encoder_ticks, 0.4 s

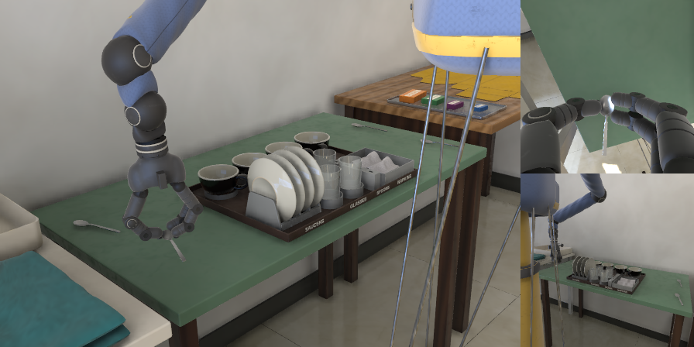R joints 75 19 -114 94 -65 -15 -55, 646 -29 64, -3 -4 -100, -77 -64 5, 13, tips 0 -20 158, 15 15 159, -15 17 160. Torso joints 926. Base. Camera 143 954 618, 27 -89 -37, -96 -27 -5
2898,2265,754,3115,1308,1873,1423,13,0,-20,158,15,15,159,-15,17,160,926,0,0,2048

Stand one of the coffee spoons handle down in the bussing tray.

2897,2430,818,3305,1363,1793,1757,0,0,-18,157,15,13,158,-15,13,159,926,0,0,2048
